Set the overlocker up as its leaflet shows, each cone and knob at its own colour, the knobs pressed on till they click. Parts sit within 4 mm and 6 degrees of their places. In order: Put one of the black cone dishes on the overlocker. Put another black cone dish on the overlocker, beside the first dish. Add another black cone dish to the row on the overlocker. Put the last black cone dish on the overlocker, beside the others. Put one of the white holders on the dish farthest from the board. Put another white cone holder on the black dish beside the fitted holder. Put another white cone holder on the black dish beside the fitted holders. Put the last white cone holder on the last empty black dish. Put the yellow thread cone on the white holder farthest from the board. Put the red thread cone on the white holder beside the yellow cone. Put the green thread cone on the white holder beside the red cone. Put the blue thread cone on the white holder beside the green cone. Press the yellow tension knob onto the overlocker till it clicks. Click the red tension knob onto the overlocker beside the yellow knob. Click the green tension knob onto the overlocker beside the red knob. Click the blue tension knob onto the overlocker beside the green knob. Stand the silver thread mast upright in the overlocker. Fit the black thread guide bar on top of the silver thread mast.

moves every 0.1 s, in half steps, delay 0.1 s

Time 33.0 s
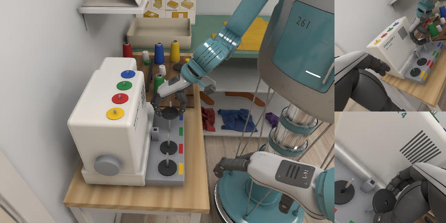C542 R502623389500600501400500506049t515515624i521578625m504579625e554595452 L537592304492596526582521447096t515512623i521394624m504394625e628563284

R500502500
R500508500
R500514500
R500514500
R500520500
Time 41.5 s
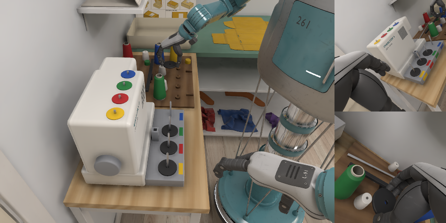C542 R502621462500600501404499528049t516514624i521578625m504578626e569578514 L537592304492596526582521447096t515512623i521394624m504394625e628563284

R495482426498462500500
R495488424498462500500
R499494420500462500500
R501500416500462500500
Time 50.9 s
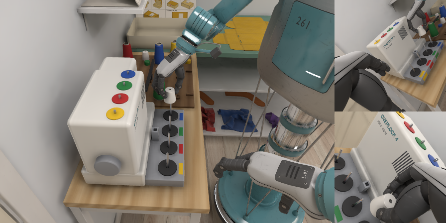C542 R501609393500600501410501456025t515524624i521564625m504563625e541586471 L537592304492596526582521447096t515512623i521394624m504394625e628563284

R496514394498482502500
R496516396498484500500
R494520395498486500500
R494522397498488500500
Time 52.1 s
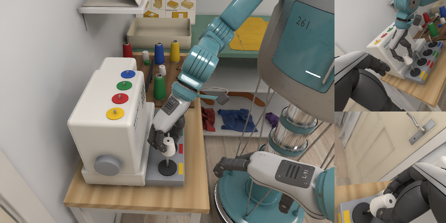C542 R500617351500600500420500440025t515524624i521564625m504564626e540580435 L537592304492596526582521447096t515512623i521394624m504394625e628563284

R496508500
R496512500
R498514500
R500520500
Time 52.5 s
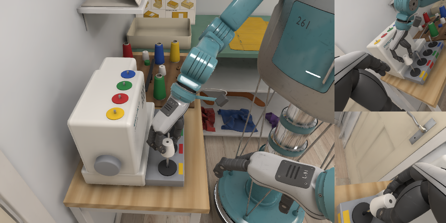C542 R499619350500600500420500440025t515524625i521564625m504564626e540581434 L537592304492596526582521447096t515512623i521394624m504394625e628563284

R500528500
R500538502
R500544500e506504502
R502548500
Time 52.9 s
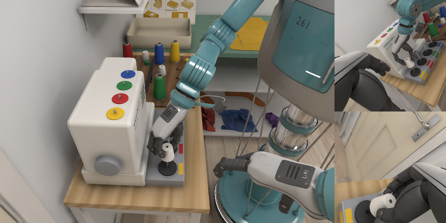C542 R499624351500600500420500440025t515524625i521564625m504564626e542582435 L537592304492596526582521447096t515512623i521394624m504394625e628563284

R500548500500500502500
R502542500
R500528500
R500514500
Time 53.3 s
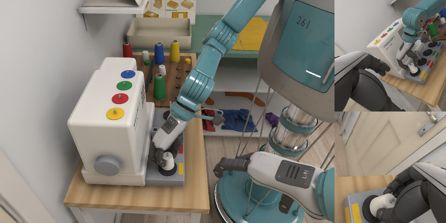C542 R499634351499600501420500440025t515524625i521565625m504564626e544583434 L537592304492596526582521447096t515512623i521394624m504394625e628563284

hold
R500502500
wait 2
Rt500512497i500493498m501495498
R500500500t500504499i500498499m500498499
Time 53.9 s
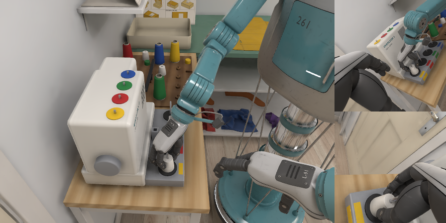C542 R499636350499600500420500440025t515524625i521564625m504564626e544583434 L537592304492596526582521447096t515512623i521394624m504394625e628563284

R500498500t500499500i500501500m500501500
Rt500499500i500501500m500501500
R498496500t500498500i500502500m500502500
R500492502t500498500i500502500m500502500
R500468504t500495500i500507500m500507500
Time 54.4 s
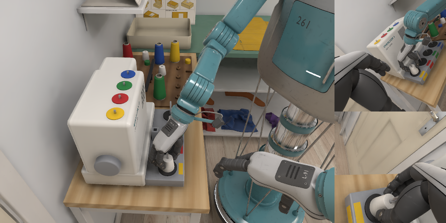C542 R499636350499600500420500440029t515522625i521566625m504565626e544583434 L537592304492596526582521447096t515512623i521394624m504394625e628563284

R501442510t500493500i500509500m500511500
R506424530t500496500
R511424557t500499500m500505499
R513442583
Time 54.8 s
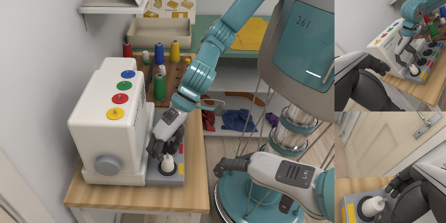C542 R500623355499600500420499440045t515516625i522575625m504576626e541584441 L537592304492596526582521447096t515512623i521394624m504394625e628563284

R512462599e486510591
R510478607502502498500
R505486609502504498500
R501492610500508498500m501499500
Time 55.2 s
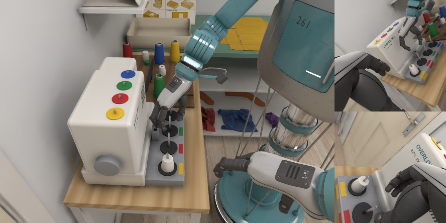C542 R502615373499600500420499440045t515517625i522576625m504577625e540586456 L537592304492596526582521447096t515512623i521394624m504394625e628563284

R497494612500514498500
R491494612502518498500
R487494611502520498500
R483494609502522498500
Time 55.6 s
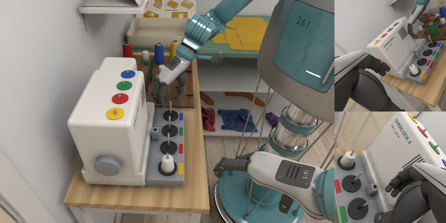C542 R502613396499600500415499448044t515517625i522576625m504576625e543586477 L537592304492596526582521447096t515512623i521394624m504394625e628563284

R481494609500522500500e517472589
R479494609500522500500
R477494609502522500500
R475492607502524500500
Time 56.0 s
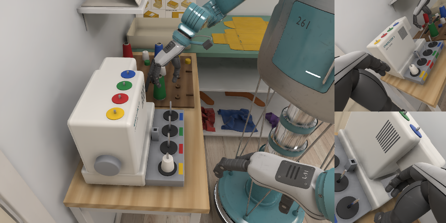C542 R498612419500600500408500462044t515517625i522576625m504576625e547581496 L537592304492596526582521447096t515512623i521394624m504394625e628563284

R475494607500524500500
R475494607500524500500
R473494609500524500500
R473496607500524498500
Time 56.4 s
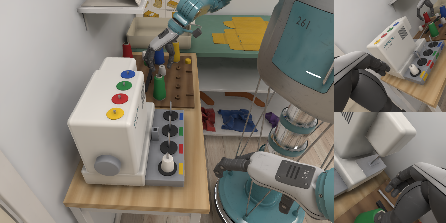C542 R493611442500600500402500478044t515517625i522576625m504576625e553571511 L537592304492596526582521447096t515512623i521394624m504394625e628563284

R473498607502524498500
R473498609502524500500
R475500609502524500500
R477502607500522500500
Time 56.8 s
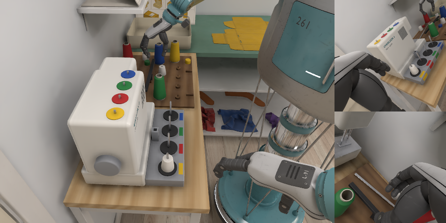C542 R487610465500600500400500496044t515517625i522576625m505576625e558557523 L537592304492596526582521447096t515512623i521394624m504394625e628563284

R477504607500522500500
R477506609502520500500
R479508609502520500500
R481512609502518500500e532512506
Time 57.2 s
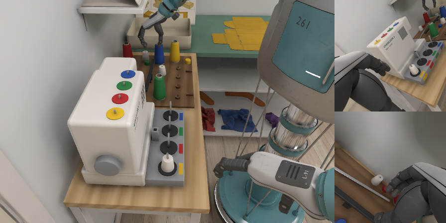C542 R483611487501600500401501511044t515517625i522576625m505576625e566553528 L537592304492596526582521447096t515512623i521394624m504394625e628563284

R485516607502516500500e526506506
R485522607502510500500e520502505
R486526605e512500503
R484534603e502498500
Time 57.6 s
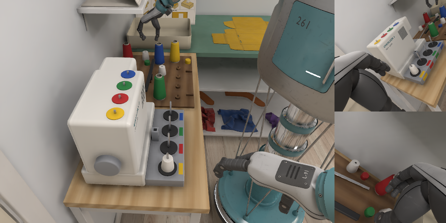C542 R479614510501600500402501522044t515517625i522576625m505576625e571554529 L537592304492596526582521447096t515512623i521394624m504394625e628563284

R482546595e486496497
R477564575
R471576552500502502500
R469572516
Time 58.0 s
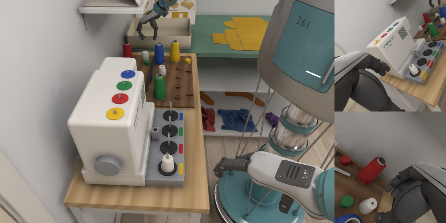C542 R475624530501600500402501522044t515517625i522576625m505576625e568554528 L537592304492596526582521447096t515512623i521394624m504394625e628563284

R473558484
R483534477
hold
hold
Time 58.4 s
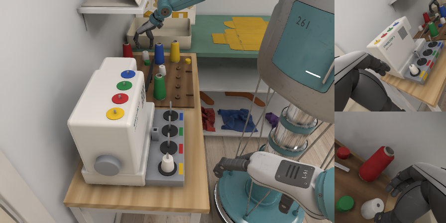C542 R470636530500600500403500523044t515517625i522576625m505576625e561561523 L537592304492596526582521447096t515512623i521394624m504394625e628563284

hold
R500522498t500506500i500495500m500496500
R502544496
R502546496i500495500m500496500
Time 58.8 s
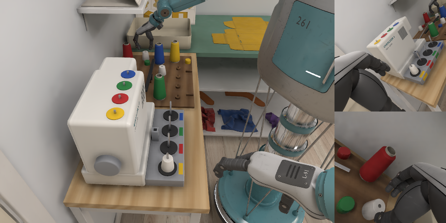C542 R470637530500600500403500523042t515518625i521575625m505575625e561562522 L537592304492596526582521447096t515512623i521394624m504394625e628563284

R502532500t500505500i500495500m500496500
R500518500t500505500i500495500m500496500
Rt500505500i500495500m500496500
R500502500t500500499i499500500m500496501
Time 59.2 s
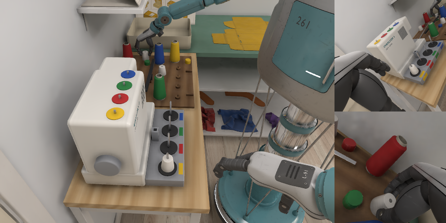C542 R470645530500600500403500523030t515524625i522568625m505570625e560567518 L537592304492596526582521447096t515512623i521394624m504394625e628563284

Rm500499501
Rt501509498i500494498m500499499
R500496500t501517496i500489497m500497498
R502470498
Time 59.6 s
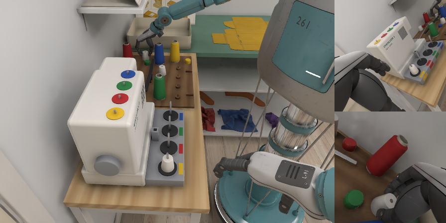C542 R470645530500600500403500523027t515526624i521567625m505568625e560567518 L537592304492596526582521447096t515512623i521394624m504394625e628563284

R502438494t501514497
R509416481500496500500m500495498
R516406463500494500500t502515496i499490497
R524412439500492498500t502517495i499488497
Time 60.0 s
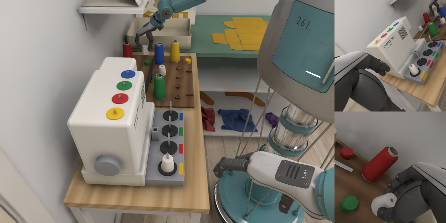C542 R471634528500600501402500522025t515527624i522567625m504568625e563559524 L537592304492596526582521447096t515512623i521394624m504394625e628563284

R531426424498490498500t502519495i499487497m500494498
R535442412498490500500
R538456404500490500500i499487496
R534468398500488498500
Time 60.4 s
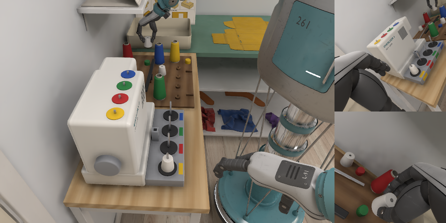C542 R477618513500600500401500516025t515527624i521566626m504568625e569552529 L537592304492596526582521447096t515512623i521394624m504394625e628563284

R532478396498488498500
R531484394498488500500
R531490392500488500500e470490494
R527494389500488498500
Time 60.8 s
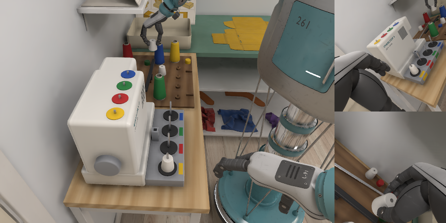C542 R485612488500600501400500506025t515527624i521566625m504568625e568553529 L537592304492596526582521447096t515512623i521394624m504394625e628563284

R525496389498488498500
R523498393498488500500
R521500393498488500500
R519504389498486500500
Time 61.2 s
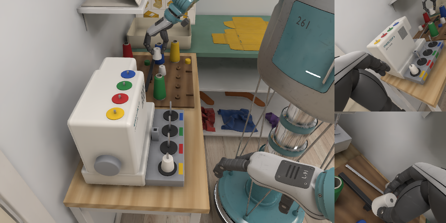C542 R490612465500600501400500498025t515527624i521566625m504568625e558556523 L537592304492596526582521447096t515512623i521394624m504394625e628563284

R517504387498486500500
R517504387500486500500
R517504387500486500500
R515504387498486500500
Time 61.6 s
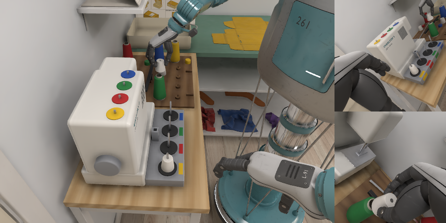C542 R493612445500600501401500489025t515527624i521566625m504568625e553570512 L537592304492596526582521447096t515512623i521394624m504394625e628563284

R515506389498488500500
R513506389500488500500
R513506389500490500500
R513506387500490500500
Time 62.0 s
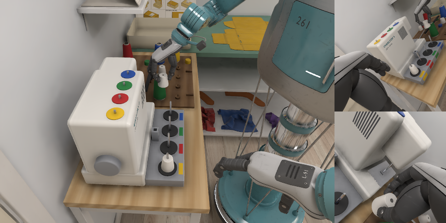C542 R497614421500600500402500480025t515527624i521566625m504568625e547582492 L537592304492596526582521447096t515512623i521394624m504394625e628563284

R513506389498490500500
R513504389498490500500
R513504389500492500500e484504403
R511506388500494500500t501519494
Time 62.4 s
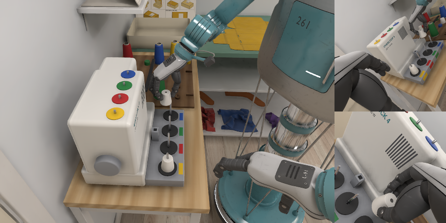C542 R500615394501600500404501473025t515527624i521566625m504568625e542587466 L537592304492596526582521447096t515512623i521394624m504394625e628563284

R509508392
R506510406
R502510426
R499506458
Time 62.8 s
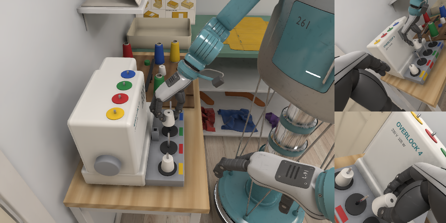C542 R501616375501600501404501471025t514527624i521566625m504568625e541587451 L537592304492596526582521447096t515512623i521394624m504394625e628563284

hold
hold
hold
hold
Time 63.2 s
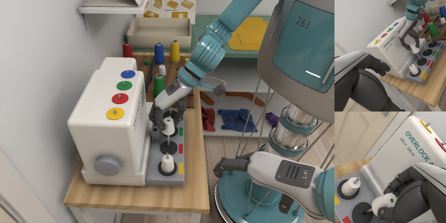C542 R501617369501600500404501471025t514527624i521566625m504568625e542586446 L537592304492596526582521447096t515512623i521394624m504394625e628563284

R502506498
R502512496
R502516498
R500518500
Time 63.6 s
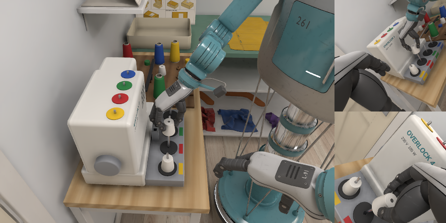C542 R501618369501600500404501471025t514527624i521566625m504568625e542586446 L537592304492596526582521447096t515512623i521394624m504394625e628563284

R500524500
R500532500
R502542500
R500546500
